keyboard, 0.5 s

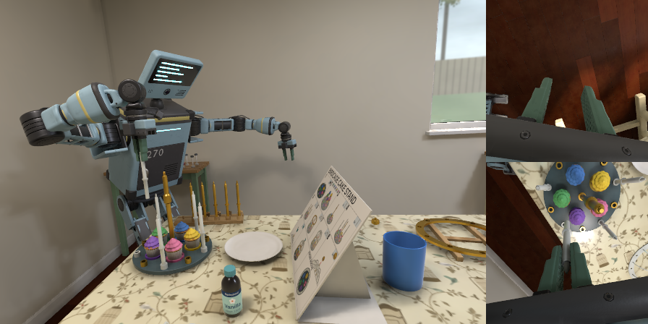R -339 124 829, -1 100 0, 90 1 -43, 10. L 283 318 1663, 12 99 2, 78 -8 -62, 40. Base. Camera 470, -1 19 98, 100 6 0

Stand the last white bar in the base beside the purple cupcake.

R> a38 f90 s32 x10
